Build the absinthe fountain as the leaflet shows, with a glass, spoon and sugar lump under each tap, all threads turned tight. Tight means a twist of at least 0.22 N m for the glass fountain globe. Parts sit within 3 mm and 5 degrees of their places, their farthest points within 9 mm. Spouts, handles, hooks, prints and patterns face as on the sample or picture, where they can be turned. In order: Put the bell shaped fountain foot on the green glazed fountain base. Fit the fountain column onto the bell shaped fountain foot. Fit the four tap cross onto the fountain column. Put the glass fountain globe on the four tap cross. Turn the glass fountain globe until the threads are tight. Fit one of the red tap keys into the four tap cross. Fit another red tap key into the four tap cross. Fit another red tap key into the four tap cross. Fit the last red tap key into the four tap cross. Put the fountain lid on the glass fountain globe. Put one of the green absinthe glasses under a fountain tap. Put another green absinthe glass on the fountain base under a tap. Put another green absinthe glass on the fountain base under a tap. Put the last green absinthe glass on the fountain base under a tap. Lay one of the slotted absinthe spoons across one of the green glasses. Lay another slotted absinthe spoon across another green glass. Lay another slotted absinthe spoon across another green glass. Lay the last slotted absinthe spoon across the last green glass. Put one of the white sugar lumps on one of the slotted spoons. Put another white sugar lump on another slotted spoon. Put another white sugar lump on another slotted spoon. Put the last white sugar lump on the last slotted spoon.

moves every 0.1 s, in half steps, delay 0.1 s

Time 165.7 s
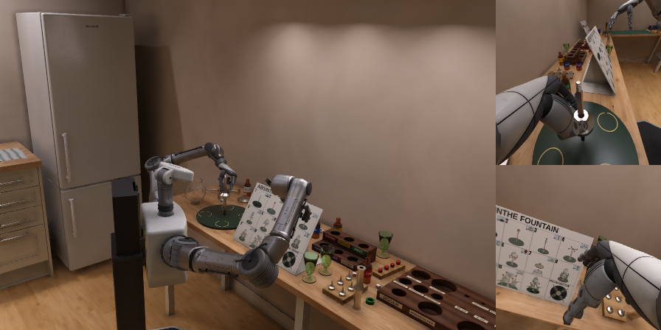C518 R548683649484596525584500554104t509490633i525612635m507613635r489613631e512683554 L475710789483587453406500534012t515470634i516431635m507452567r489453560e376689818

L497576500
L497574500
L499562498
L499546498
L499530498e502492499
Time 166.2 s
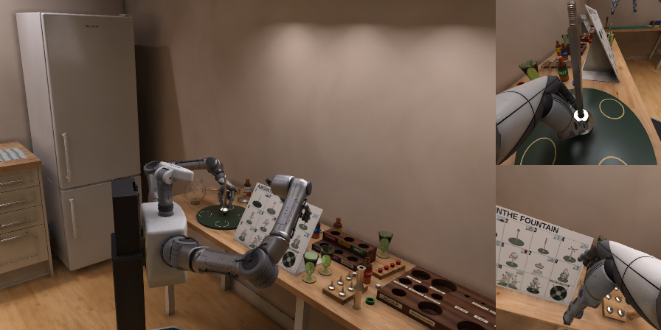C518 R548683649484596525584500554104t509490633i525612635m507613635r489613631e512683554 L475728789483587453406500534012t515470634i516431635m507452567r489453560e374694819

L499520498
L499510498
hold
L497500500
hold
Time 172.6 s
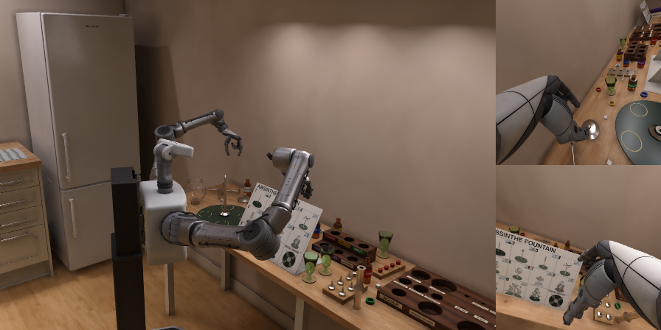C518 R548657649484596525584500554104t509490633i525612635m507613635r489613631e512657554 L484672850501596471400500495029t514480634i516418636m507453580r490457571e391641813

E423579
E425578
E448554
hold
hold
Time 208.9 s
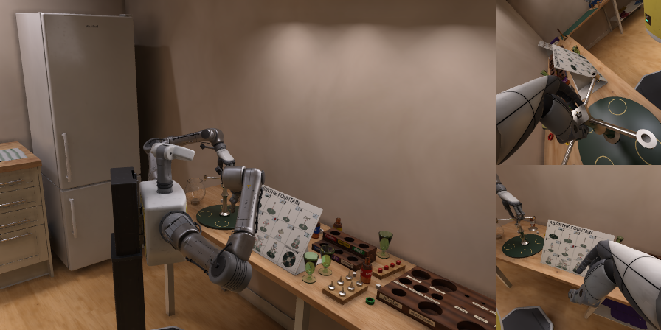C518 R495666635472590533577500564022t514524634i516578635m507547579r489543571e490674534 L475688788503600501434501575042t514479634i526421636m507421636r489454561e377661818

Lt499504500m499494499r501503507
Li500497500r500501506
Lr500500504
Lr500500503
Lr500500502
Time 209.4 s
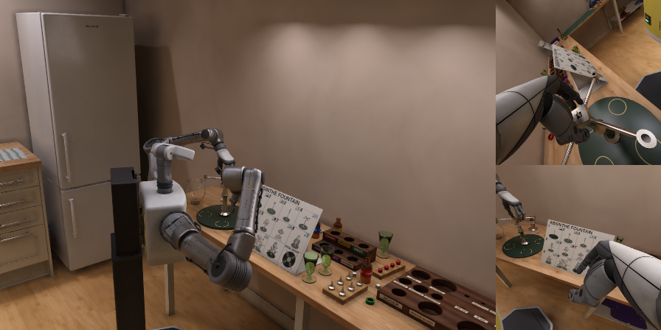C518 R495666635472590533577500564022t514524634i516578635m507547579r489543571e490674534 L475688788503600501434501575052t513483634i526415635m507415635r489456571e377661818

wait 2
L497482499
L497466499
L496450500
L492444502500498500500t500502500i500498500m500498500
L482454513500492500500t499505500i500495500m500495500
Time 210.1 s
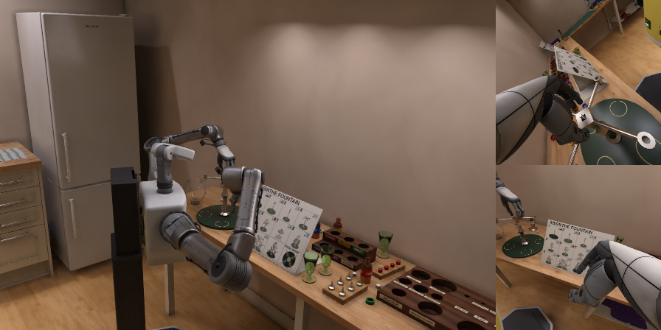C518 R495666635472590533577500564022t514524634i516578635m507547579r489543571e490674534 L475680788503600501434502575052t513483634i526415635m507415635r489456571e378658817

L469470527500488500500t499508500i500492500m500492500
L453488545500480500500t498510500i500490500m500490500
L441502558501474502500t498511500i500489500m500489500e464564504
L432512567499472503500t498511500i500489500m500489500e457570499
L429518568499470503500t498511500i500490500m500489500
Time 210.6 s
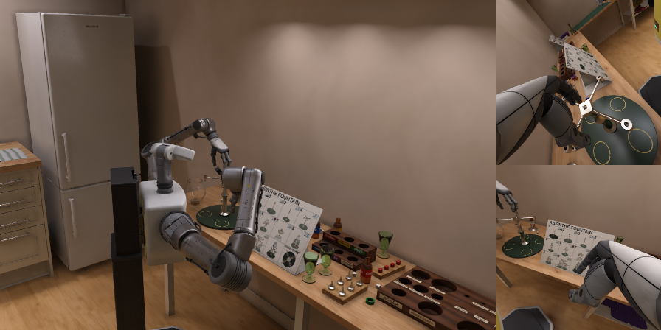C518 R495665636472590534577500564022t514524634i516578635m507547579r489543571e491674534 L464675799503600501422502563079t511497634i526401636m507401635r489456571e370673818

L431526567501468502500t498510499i499491500m500489500
L432532567501468502500t499508499i500492499m500492500
L434540566499468503500i500496499
L435546563500468504500m500498500e455556476
L436550560502468504500
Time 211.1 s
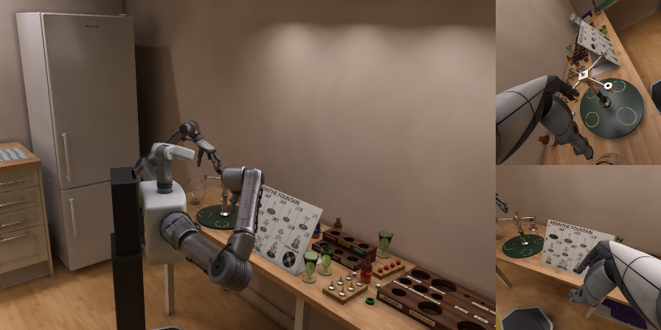C518 R495666636472590534577500564022t514524634i516578635m507547579r489543571e490674534 L447683816502600500408502540104t509510633i526388635m507388635r489456571e361690815

L440552559501470502500
L446550553501472502500
L453544545502476504500
L465532533501482502500
L478520520503488501500
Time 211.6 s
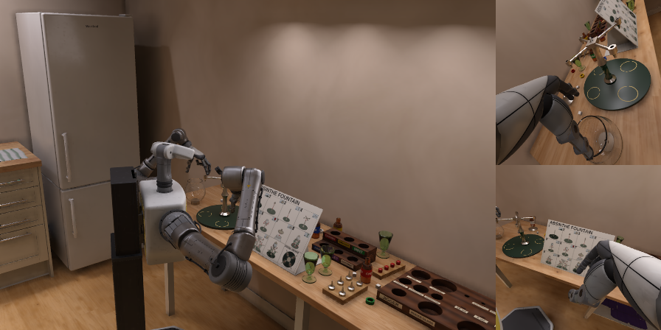C518 R495666636472590533577500564022t514524634i516578635m507547579r489543571e491674534 L431697832500600499401501512104t509510633i526388635m507387635r489456571e350705807

L488508508
hold
L499498498
hold
hold
L499514498
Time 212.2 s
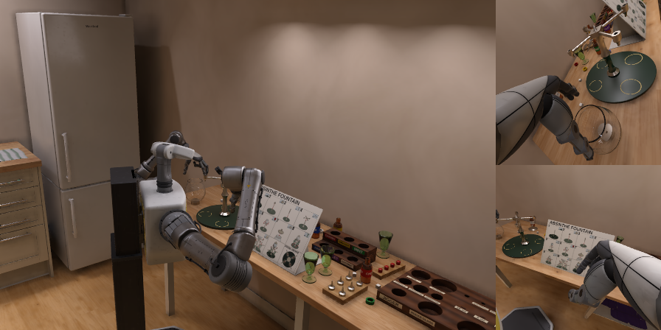C518 R495666636472590533577500564022t514524634i516578635m507547579r489543571e491674534 L429699835500600500400500508104t509510633i526388635m507387635r489456571e349706806

L497532499498500501500
L498544501
L500546500
L499538498
L498524496
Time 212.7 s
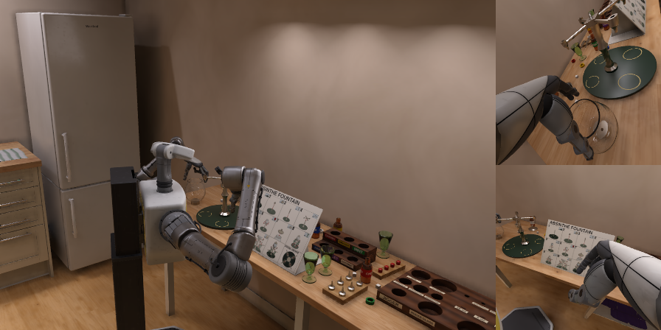C518 R495666636472590533577500564022t514524634i516578635m507547579r489543571e491674534 L429709835500600499400500508104t509510633i526388635m507387635r489456571e347711803

L498512496
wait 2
Lt501496501i500504501m500502500
Lt501493501i500508501m500505500
Lm500505500
Lt501496500i500505500m500505500
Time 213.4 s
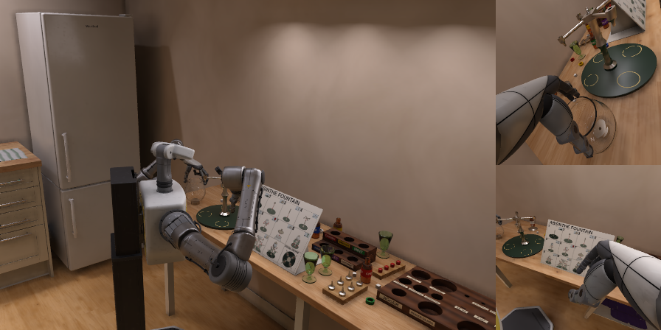C518 R495666636472590533577500564022t514524634i516578635m507547579r489543571e491674534 L429712835500600499400500508099t509506634i526392636m507390635r489456571e347713802

Lt501497500i500504500m500505500
Lt501496500i500504500m500505500
Lt501496500i500504500m500505500
L497498499t501496500i500504500m500505500
Lt501496500i500504500m500505500
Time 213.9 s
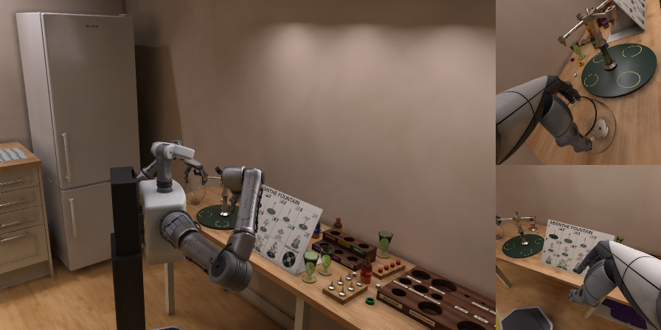C518 R495666636472590533577500564022t514524634i516578635m507547579r489543571e491674534 L429712835500600500400500508082t511499634i526402636m507399635r489456571e347713802

Lt500501500i500504500m500505500
Lt500494500i500502500m500503500
Lt501479500i499508500m500509499r500500498
Lt502465497i499515500m500515498r500500497
Lt502462496i499518500m500518498r500500497
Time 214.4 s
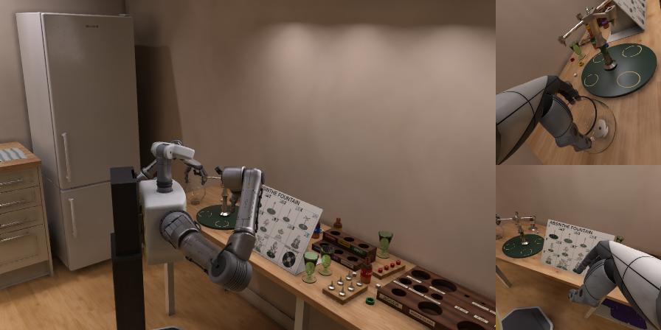C518 R495666636472590533577500564022t514524634i516578635m507547579r489543571e491674534 L429712835500600499400500508078t511496634i526403635m506402635r489456570e347713802

Lt502461495i498520499m500520498r500500497
Lt502462495r500500497
Lt502462495r500500497
L499498498t502461495r500499497
Lt502461495r500499497
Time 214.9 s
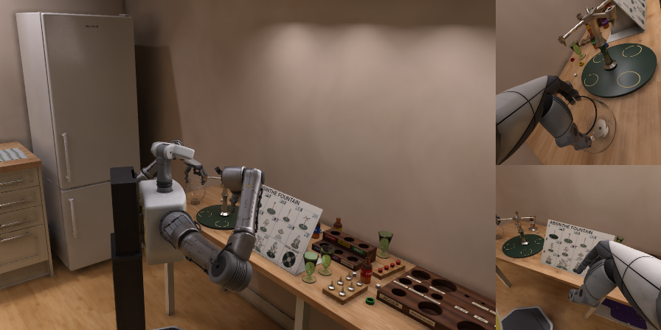C518 R495666636472590533577500564022t514524634i516578635m507547579r489543571e491674534 L429712835500600500400500508076t511496634i526404635m507402635r489456564e347713802

L499496498t502461495r500499497
L499482498t502461495r500499497
L501464497t502461495
L506446490t502461495r500499499
L512432483t502461495
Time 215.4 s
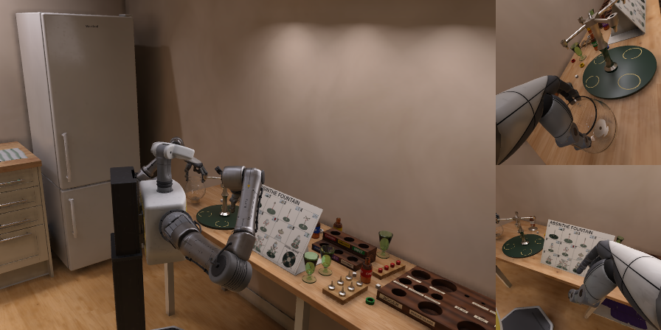C518 R495666636472590533577501564022t514524634i516578635m507547579r489543571e491674534 L429707835500600499400500508076t511496634i526404635m507402635r489454561e347711803

L523420471t502461495
L534412461t502461495
L541410456t502461495
L541410456t502461495
L539410456t502461495
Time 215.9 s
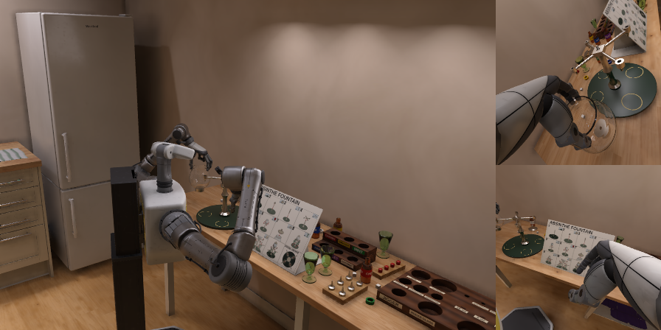C518 R495666636472590533577501564022t514524634i516578635m507547579r489543571e491674534 L439683825499600500400499508076t511496634i526404635m507402635r489454560e355694812

L540408454t502461495
L540410454t502461495
L539408456t502461495
L541410456t502461495
L541412453t502461495
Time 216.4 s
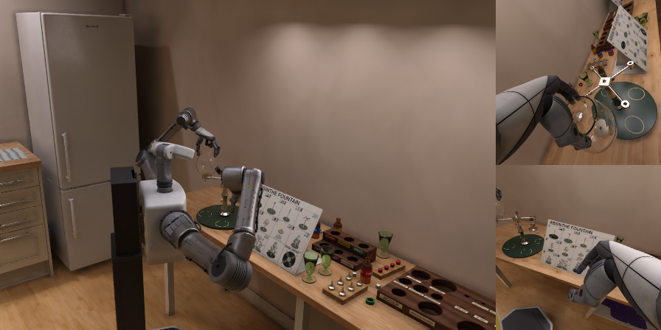C518 R495666636472590533577501564022t514524634i516578635m507547579r489543571e491674534 L451659813499600500400499508076t511496634i526404635m507402635r489454560e367672817

L544416449t502461495
L549424445t502461495
L557442439t502461495
L560460432t502461495
L558486436t502461495
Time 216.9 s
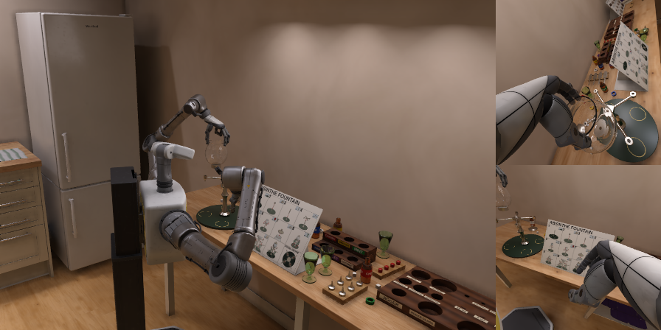C518 R495666636472590533577501564022t514524634i516578635m507547579r489543571e491674534 L465642798499600500400499508076t511496634i526404635m507402635r489454560e378651815

L552508443t501461495m500519497
L538516459t501461495
L522512476t501461495
L508506489t501461495
Lt501461495
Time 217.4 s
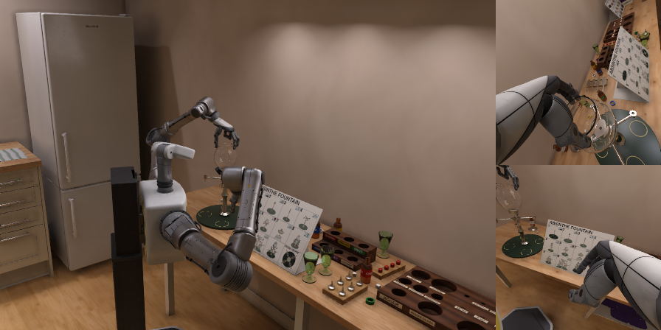C518 R495666636472590533577500564022t514524634i516578635m507547579r489543571e491674534 L475645788499600500400499508076t511496634i526404635m507402635r489454560e382645813

Lt501461495
Lt501461495
Lt501461495
Lt501461495
Lt501461495
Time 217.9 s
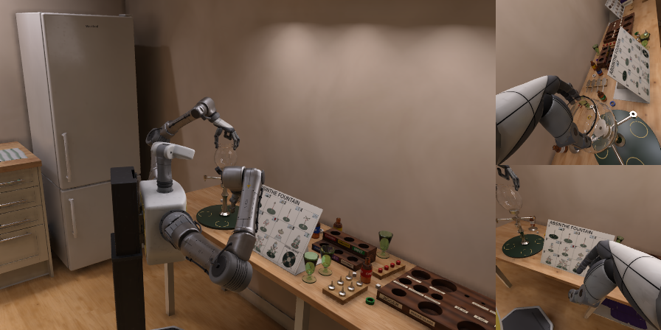C518 R495666636472590533577500564022t514524634i516578635m507547579r489543571e491674534 L475646788500600499400500508076t511496634i526404635m507402635r489454560e382645814

L497502499t501461495
L496506500t501461495
L496508500t501461495
L497510499t501461495
L497510499t501461495
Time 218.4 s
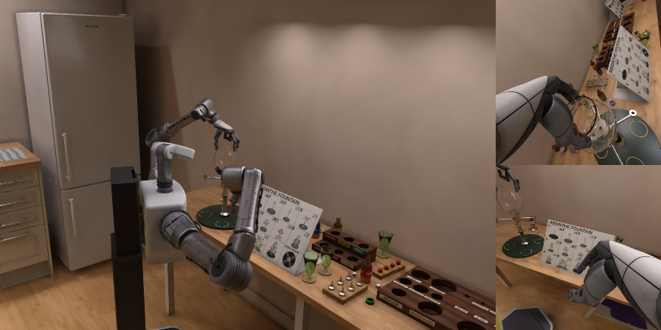C518 R495666636472590533577500564022t514524634i516578635m507547579r489543571e491674534 L475648788500600500400500508076t511496634i526404635m507402635r489454560e381647814

L496508497t501461495
L496508497t501461495
L499508498t501461495
L497508499t501461495
L497506499t501461495
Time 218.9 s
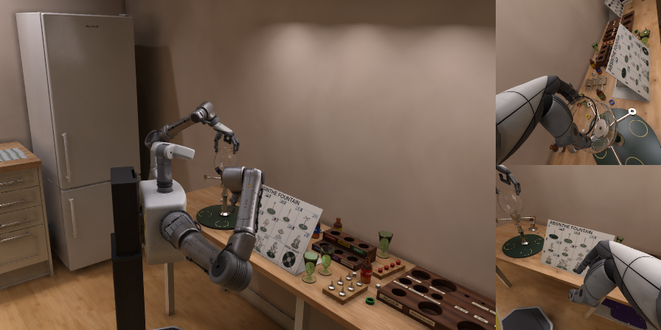C518 R495666636472590533577500564022t514524634i516578635m507547579r489543571e491674534 L475652788500600499400500508076t511496634i526404635m507402635r489454560e380649815

Lt501461495
Lt501461495i498520499
Lt501461495
Lt501461495
Lt501461495
Lt501461495
L498498501500504500500t500465495i498518499m500518497
L498498501500524500500t499471497i498515500m500515498
L496498500500548500500t499475498i498513500m500513498
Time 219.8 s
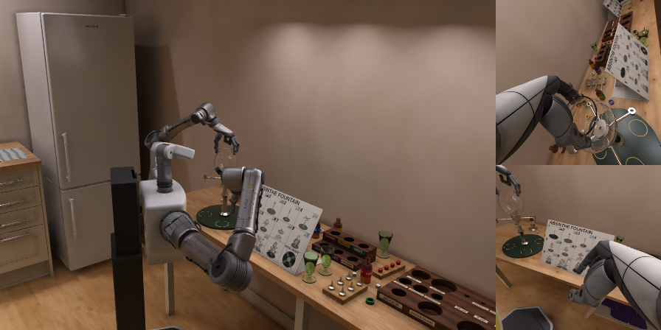C518 R495666635472590534577500564022t514524634i516578635m507547579r489543571e491674534 L475652788500600500401500516077t511496634i526404635m507403635r489454560e380649815

L496498502500570500500t499478499i499511500m500511499
L496498502500586500500t499480499i499510500m501510499
L496498502500594500500t498482499e535468490
L496498502500596500500t498483499m500510499
L498498501498596501500t498485500
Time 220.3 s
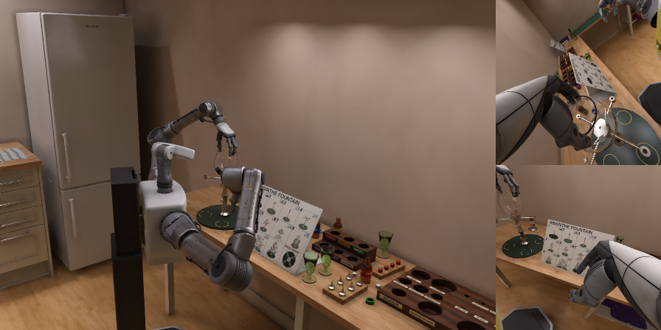C518 R495666635472590533577500564022t514524634i516578635m507547579r489543571e490674534 L474652788500600500441500581077t511495634i526402635m507401635r489454560e387643813

L498498501500594500500t498485500i498510500m500510499
L498498501500580500500t498485500
L498498501500562500500t498486500m500509499
L498498501501534502500t498485500
L498498501501512502500t498486500i499509501
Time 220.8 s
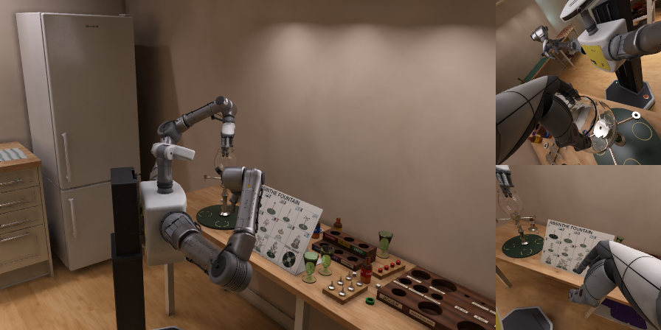C518 R495666635472590534577500564022t514524634i516578635m507547579r489543571e490674534 L474652789501600499499501600078t511496634i526403635m507401635r489454560e398635809

Lt498485500
Lt498486500
L496500502t499489500i499507500m500506500
L498498501t499496500i500502500m500502500
Lt500501500i500499500m500499500
L497498499500498500500
L497498499500492500500t500501500
L497498499500474500500t500501500i500499500m500499500
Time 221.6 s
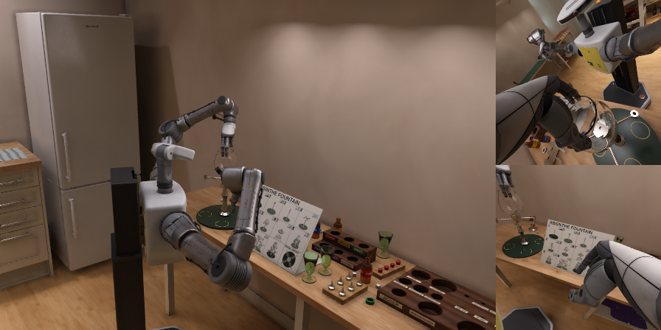C518 R495666635472590534577500564022t514524634i516578635m507547579r489543571e490674534 L474652789500600500500500600081t511498634i526401636m507400635r489454560e400634809

L497498499500454500500t500503500i500497500m500497500
L496498500500430500500t499507500i499493500m500494500r500501503
L496498500500410500500t499505500i499495500m500496500r500502506
L496498500499402498500t500502500r500503507
L497498499501402497500r500501506
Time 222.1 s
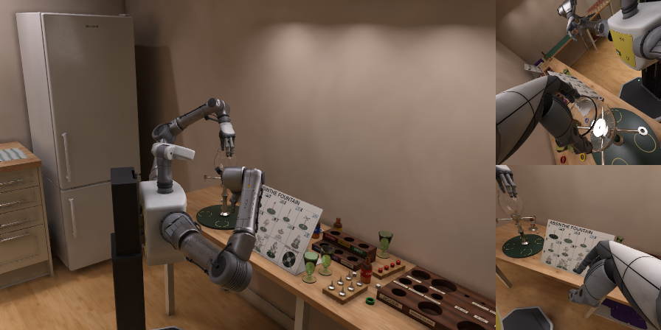C518 R495666635472590534577500564022t514524634i516578635m507547579r489543571e491674534 L474652789499600500451500587093t510504634i526394636m507395635r489455563e389640812

L499498498502400499500t500499500r500500505
L498498496500400500500
L498498496499402498500
L498498496502402499500
L496498497502402499500
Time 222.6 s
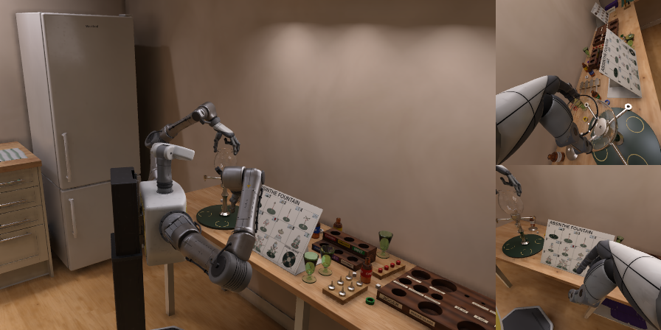C518 R495666635472590533577501564022t514524634i516578635m507547579r489543571e490674534 L474652789499600499401499512092t510503634i525394636m507395635r489456571e380650815

L499498498502400499500
L499500498501400502500
L499498498501402502500e548442479
L499498498503402501500
L499500498502404504500
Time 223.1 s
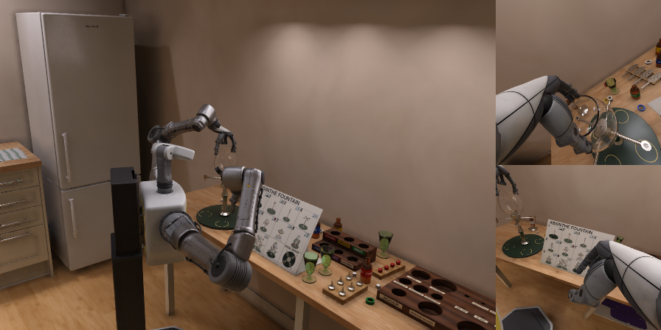C518 R495666635472590533577500564022t514524634i516578635m507547579r489543571e490674534 L474652789501600498431499427092t510503634i525394636m507395635r489456571e386640811

L499498498502418504500e541426456
L497498499501436502500t500498500i500501500m500502500e517428449
L493496499503462501500t501495500i500504500m500505500
Lt501495500i500504500m500505500e499478480
L498500501501502502500t501495500i500504500m500505500
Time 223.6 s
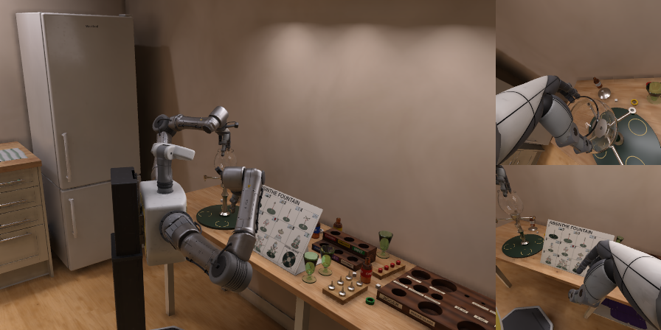C518 R495666635472590534577500564022t514524634i516578635m507547579r489543571e490674534 L474652788500600500492500400086t510500634i525397636m507398635r489456571e394623801

L498500501500508500500i500504500e491496495
L498500501500526500500t500497500i501500500m500501500e478508504
L498498501500548500500t500492501i500501500m500502500r500500498
L496500502500572500500t500487501i500503501m500505500r500500497
L496500502499590498500t500487501i499504501m500506500r500500497
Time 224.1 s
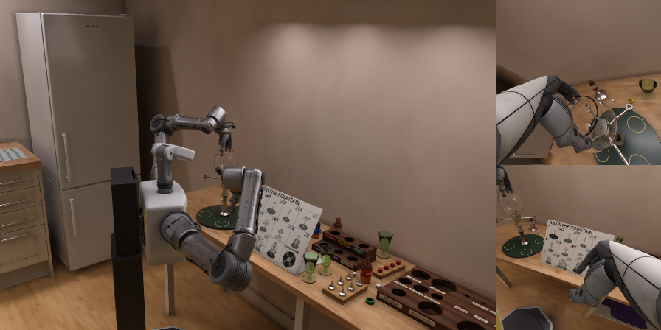C518 R495666635472590534577500564022t514524634i516578635m507547579r489543571e490674534 L475652788499600500466499406079t511496634i526400636m506401635r489456570e388629805

L496500502499598498500t500487500i500505500m500508500r500500497
L496500502499600498500t500488500r500500497
L498500501499600498500t500488500r500500497
L498500501499600498500t500488500r500499497
L498500501499598498500t500488500r500499497
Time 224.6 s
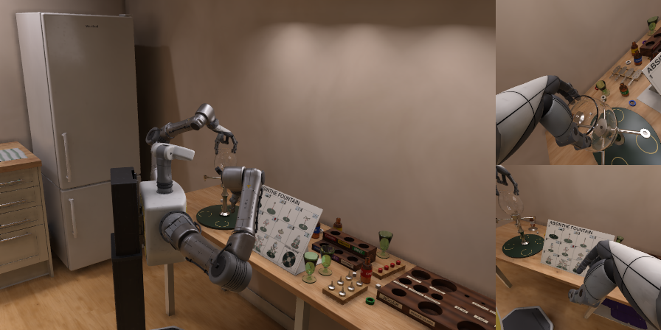C518 R495666635472590534577500564022t514524634i516578635m507547579r489543571e490674534 L474652789499600500404499471078t511495634i526401636m506401635r489456565e381648814

L497500499497598499500t500489500r500499497
L497498499497600499500t499490500m501507500r500499497
L497498499499598498500t499491500
L496498500499598498500t499491500i499504501r500499499
L495498498500598500500t499491500m500507500e535436476
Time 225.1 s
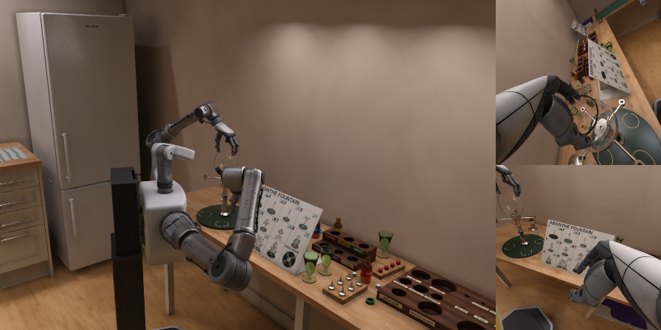C518 R495666636472590534577500564022t514524634i516578635m507547579r489543571e490674534 L475652789500600500419500559078t511495634i526401635m507401635r489454561e383644813

L495500498500600500500t499492500
L496500497498598501500t499490500i500506500m501509499
L496498497498584501500t499489500
L495498498500564500500t499488500e558478487
L494498501500536500500t499488500m501507499
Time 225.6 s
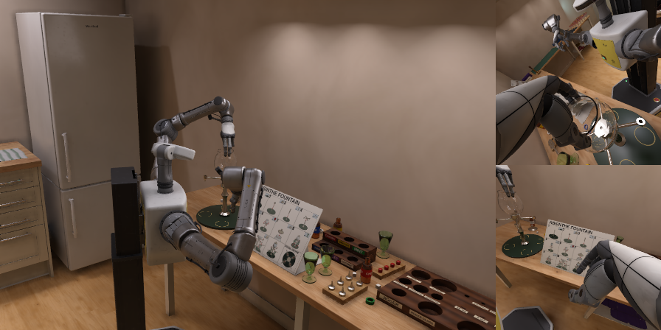C518 R495666635472590534577501564022t514524634i516578635m507547579r489543571e491674534 L475652789500600499486501599078t511495634i525401636m506401635r489454560e395630807

Lt499489500i500503500m501505499
Lt499491500m501505500
Lt498492500i500503501
Lt499494500i500502500m501504500
L493498499t500498500i500501500m500501500
L492498497t500501500i500500499m500500499
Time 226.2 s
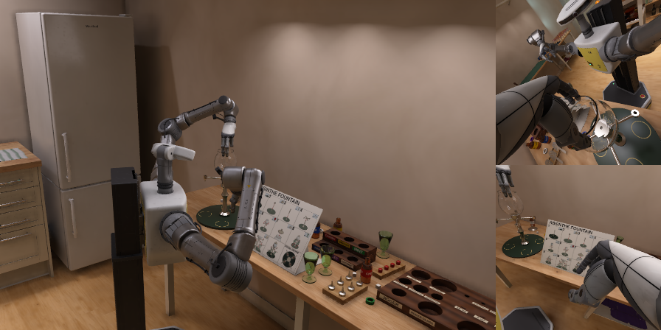C518 R495666635472590534577500564022t514524634i516578635m507547579r489543571e490674534 L475652789501600499502501600079t511496634i526401636m506400636r489454560e399630806

L492498497501498502500i500499500m500499500
L495500498501492502500m500499500
L497500499500472500500t500500501i500498500m500499500
L498498501500452500500t500502500i500497500m500497500
L496498500500428500500t499505500i500495500m500495500r500501503
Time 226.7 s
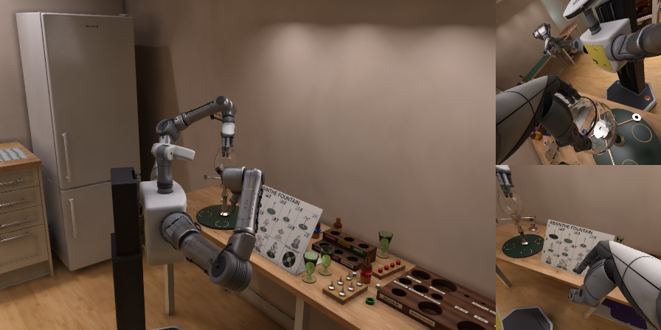C518 R495666635472590534577500564022t514524634i516578635m507547579r489543571e490674534 L474652788500600499487500599084t511499634i526399635m506399635r489454560e397631807

L497498499500410500500m500497500r500502506
L497498499500402500500r500503507
L497498499502400499500r500501506
L499498498501400497500r500500505
L499498498501400497500r500500503
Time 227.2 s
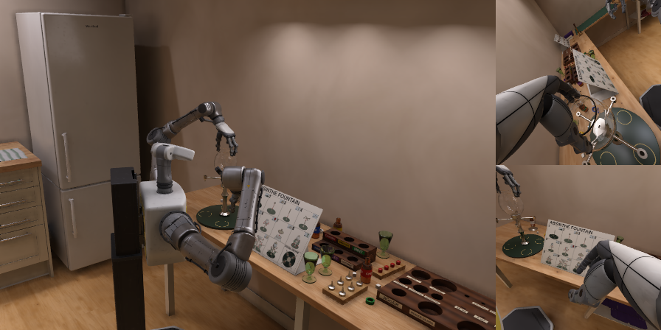C518 R495666636472590533577501564022t514524634i516578635m507547579r489543571e490674534 L474652789499600500417499556092t510503634i526394635m506395635r489456569e383645813

L498498496502400499500
L498498496502400499500
L498498496502400499500
L499498498502400499500
L499498498502402499500e525444479
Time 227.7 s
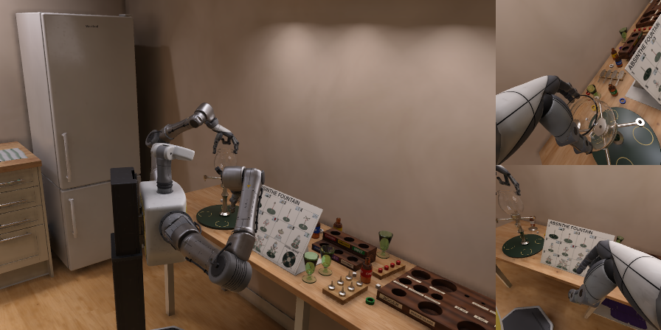C518 R495666635472590533577501564022t514524634i516578635m507547579r489543571e490674534 L474652788499600499410499457092t510503634i526394635m506395635r489457571e382645813

L497498499502402499500
L499498498501400502500
L499498498501404502500
L499498498503418501500e532420447
L497496499503436501500t500499500i500502500m501502500e517424440
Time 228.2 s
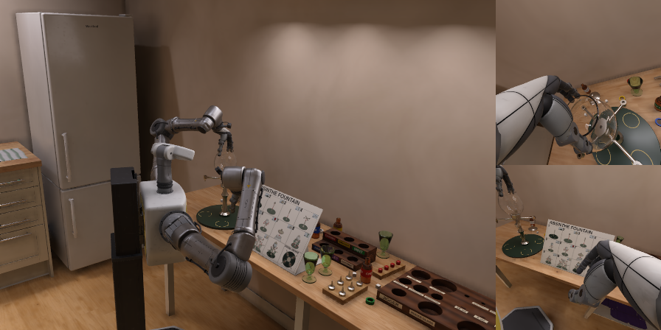C518 R495666635472590533577501564022t514524634i516578635m507547579r489543571e490674534 L474652788500600498469498405092t510503634i526394635m506395635r489457571e390631806

L496496500503462501500t501496500i500505500m501505500
Li500505500m500505500e500476478
L497500504500500500500t501496500i500505500m500505500
L496498502500508500500t501496500e491496495
L497498499500528500500t500498500i500501500m500501500e478508504
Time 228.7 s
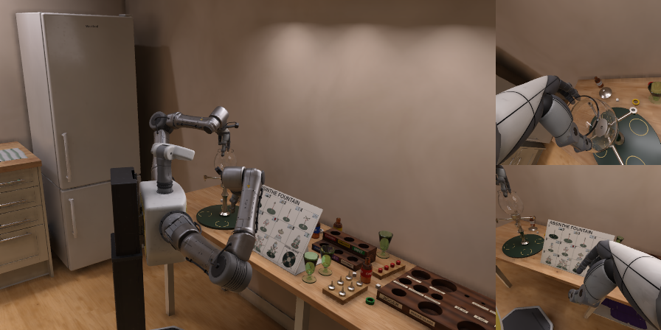C518 R495666635472590534577500564022t514524634i516578635m507547579r489543571e490674534 L474652788500600499489499401081t511498634i526401635m507401635r489457571e391620797

L497498499502548499500t500493501i500503501m500503500r500500498
L496498500499572498500t500489501i500506501m500506500r500500497
L498500501499590498500t500489501i499507501m500507500r500500497
L498500501499596498500t500490500i499508500m500508499r500500497
L497500499500598500500t500490500r500500497
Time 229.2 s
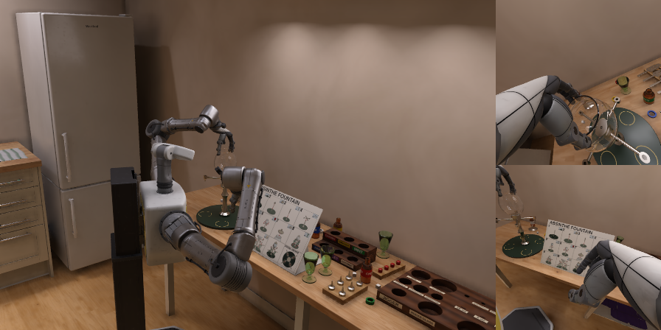C518 R495666636472590534577500564022t514524634i516578635m507547579r489543571e491674534 L474652789500600499428499431079t511496634i525401636m507401635r489457567e383637809

L496500497500598500500t499490500r500500497
L496498497499600498500t499490500m500507500r500499497
L496498497499600498500t499490500r500499497
L496498497499598498500t499490500r500499497
L496498495500598500500t499490500i500508501
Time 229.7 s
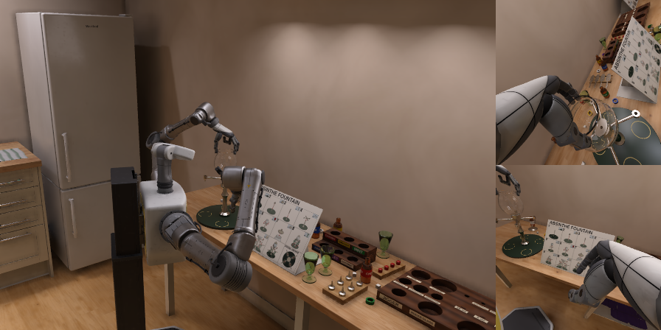C518 R495666636472590534577501564022t514524634i516578635m507547579r489543571e491674534 L475652789500600500400500507079t511496634i525401635m506401635r489456563e381650815

L494498496498600501500t499490501r500499498
L494498496498600501500t498491500
L494498496498598501500t498491500r500498499e528424466
L494498496498598501500t498491500
L495498498498598501500t498491500
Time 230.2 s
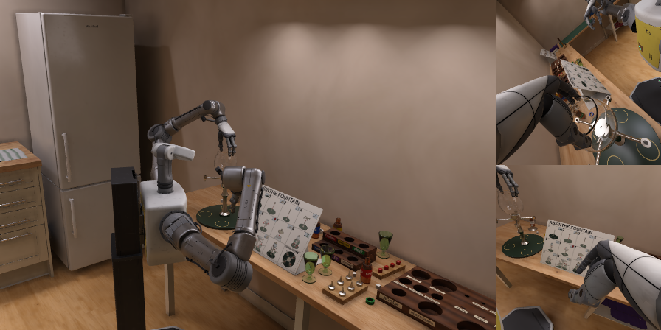C518 R495666635472590534577500564022t514524634i516578635m507547579r489543571e490674534 L475652789500600500446500584079t511495634i525401636m506400635r489454560e384640811

L495498498498584501500t498491500e570456479
L495498498498564501500t498490500i501507500e564494500
L494500501499536503500t498489500i501505500
L494498501501512502500t498489500
Lt497489500
